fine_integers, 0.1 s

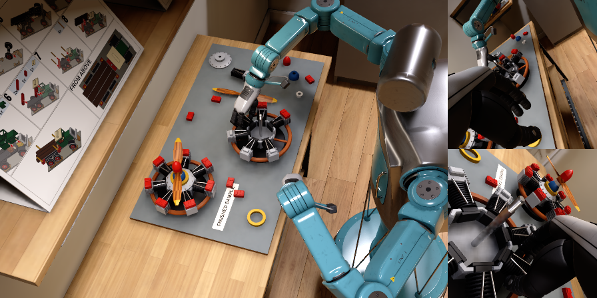R 554 -188 79, 4 -2 -100, 68 74 1, 27, tips 15 25 124, 21 66 126, 4 67 125. L 418 203 214, 0 0 -100, -7 100 0, 28, tips 15 -25 125, 22 -68 126, 4 -68 126. Base. Camera 491 908 1427, 8 -59 -81, -100 -3 -7
55415,-18778,7907,11235,28870,-66,2658,1537,2492,12436,2092,6603,12592,428,6697,12545,41822,20284,21424,1160,-31365,-27,2823,1487,-2503,12481,2166,-6845,12583,413,-6807,12566,0,0,0

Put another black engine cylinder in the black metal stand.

55406,-18767,7606,11263,28940,2,1209,1733,4473,11863,2028,5109,12156,443,6030,12325,41819,20258,21432,1159,-31365,-28,2850,1521,-2486,12444,2163,-6851,12581,416,-6813,12563,8,-1,2
